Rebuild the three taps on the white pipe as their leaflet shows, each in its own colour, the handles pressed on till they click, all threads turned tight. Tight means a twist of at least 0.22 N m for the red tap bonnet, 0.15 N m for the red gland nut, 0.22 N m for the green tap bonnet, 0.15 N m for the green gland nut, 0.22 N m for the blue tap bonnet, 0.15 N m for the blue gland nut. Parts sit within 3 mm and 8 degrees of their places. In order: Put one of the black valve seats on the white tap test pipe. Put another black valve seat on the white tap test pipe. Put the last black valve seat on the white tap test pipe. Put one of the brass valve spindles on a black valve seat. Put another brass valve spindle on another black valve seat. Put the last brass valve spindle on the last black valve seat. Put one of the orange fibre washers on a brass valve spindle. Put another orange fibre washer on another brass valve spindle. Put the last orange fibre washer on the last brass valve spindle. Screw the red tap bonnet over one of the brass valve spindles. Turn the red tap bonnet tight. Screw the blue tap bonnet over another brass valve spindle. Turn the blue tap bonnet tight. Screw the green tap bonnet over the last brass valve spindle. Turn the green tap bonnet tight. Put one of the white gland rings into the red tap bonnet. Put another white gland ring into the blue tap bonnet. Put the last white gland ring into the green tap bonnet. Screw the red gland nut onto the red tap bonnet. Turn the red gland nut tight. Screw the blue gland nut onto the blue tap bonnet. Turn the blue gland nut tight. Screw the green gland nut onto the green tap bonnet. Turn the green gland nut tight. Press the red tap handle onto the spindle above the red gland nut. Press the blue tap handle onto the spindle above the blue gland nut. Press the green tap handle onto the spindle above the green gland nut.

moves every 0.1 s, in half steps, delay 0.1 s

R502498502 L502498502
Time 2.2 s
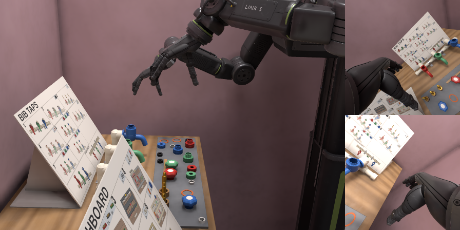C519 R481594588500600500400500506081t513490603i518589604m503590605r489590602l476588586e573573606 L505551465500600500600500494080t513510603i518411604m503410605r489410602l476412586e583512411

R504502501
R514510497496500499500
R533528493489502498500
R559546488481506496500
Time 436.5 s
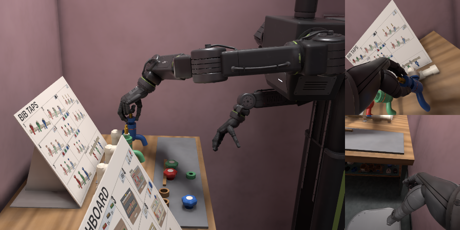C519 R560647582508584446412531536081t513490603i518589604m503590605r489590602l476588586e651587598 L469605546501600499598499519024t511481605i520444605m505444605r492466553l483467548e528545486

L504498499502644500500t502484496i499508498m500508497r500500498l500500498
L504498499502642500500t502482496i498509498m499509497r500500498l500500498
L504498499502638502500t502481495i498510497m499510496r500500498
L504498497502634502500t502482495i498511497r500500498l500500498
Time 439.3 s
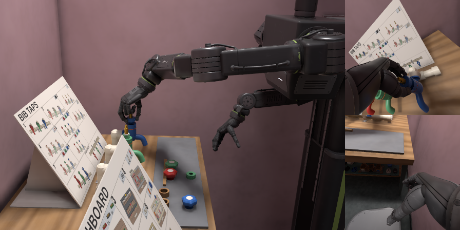C519 R560647582508584446412531536081t513490603i518589604m503590605r489590602l476588586e651586598 L469605545499600500594500535026t511483605i521444606m505444606r491466556l482467550e528545488

Lt502490498i499502499m500504498
Lt502483496i499505498m500506497r500500497l500500498
L504498499500520498500t502483496m500507497
L502498500500564498500i499507498l501500498
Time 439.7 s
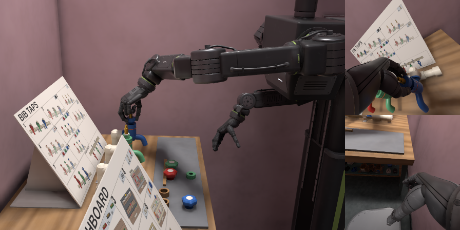C519 R560646582508584447412531536081t513490603i518589604m503590605r489590602l476588586e651587598 L469605545500600500593500536024t511481605i520445606m505445606r491466554l482467549e528546489

L502498500500606498500m500508497r500500498l501499498e501492412
L504498499502634500500r500500498
L504498499502644500500t502483496i499508498m500508497r500500498l500500498e506494415
L506498499502642500500t501482495i498509497m500509496r500500498l500500498
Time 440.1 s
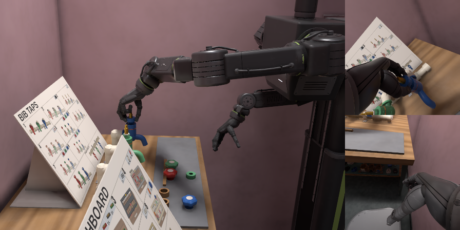C519 R560646582508584447412531536081t513490603i518589604m503590605r489590602l476588586e651587598 L469605546501600499598499481023t512481605i521444606m505445605r491466552l483467546e528545479

L504498499502638502500t501481495i498510497m500511496r500500498
L502496498502634502500i498511497r500500498l500500498
L502496498504630501500r500499498l500499498
L502498498504622501500r500499498
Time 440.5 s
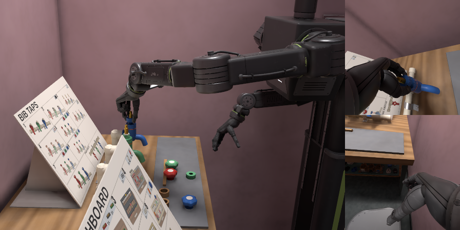C519 R560647582508584447412531536081t513490603i518589604m503590605r489590602l476588586e651587598 L469605546501600497557497418023t512480604i521444606m505444606r492466549l482467544e529547471

L502498498506612499500
L504498497504602499500
L506498499504576499500e501484618
Lt498485496i498511497m500509497r500499499l500499500
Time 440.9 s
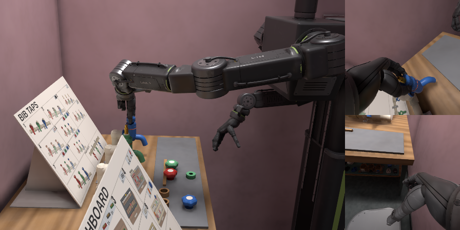C519 R560646582508584447412531536081t513490603i518589604m503590605r489590602l476588586e651587598 L469605546500600499505499400023t514480605i521443606m505445606r492465548l482466543e529553484

Lt499494499i499504499m500504499
L504498497500504500500t501500500i500499500m500499500r500501500l500501500
L502498498500478500500t501501500i500498500r500501501l500501500
L502498498498448500500t501501500i500498500m500499500
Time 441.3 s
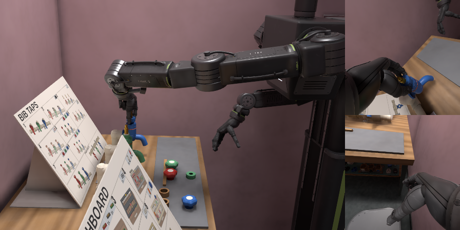C519 R560647582508584447412531536081t513490603i518589604m503590605r489590602l476588586e651587598 L469605546500600500486500401026t514481605i521442606m505443606r492465548l482466543e529550493

L504498497500424500500t500502500i500498500m500498500e495494385
L505498497500406500500t500504500i500495500m500495500
L506498499502392500500m500494499r500500503l500500502
L506498501504384499500t499501499i499497499m500496499l501501503
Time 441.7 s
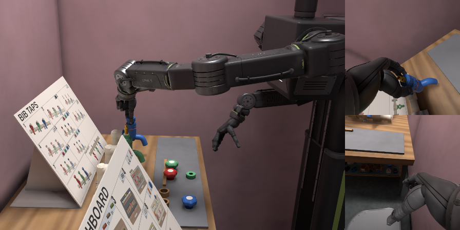C519 R560646582508584447412531536081t513490603i518589604m503590605r489590602l476588586e651587598 L468605545500600497528498404032t514484605i521438606m505440606r492466548l481466543e529550479

L506498501504380501500i499500499l501501505e498454472
L506498501504378501500t499499500r500499503e499480494
L502498500505370503500r500500503l500500503
L498496500503360504500t499499500i500501500m500501500r500501504l500500503
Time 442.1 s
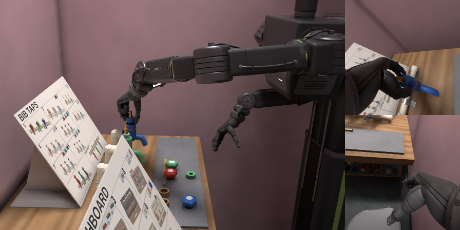C519 R560647582508584447412531536081t513490603i518589604m503590605r489590602l476588586e651587598 L469605545502600498581498442034t513484604i520437605m505437605r492465552l482467548e529542472

L498494500501354504500t499495500i500504500m500505500l500500502
L498494502501352504500
L502496500499386504500t500495500i500504500m500505500
L504498499498432502500t501500500i500504500m500505500e503520558
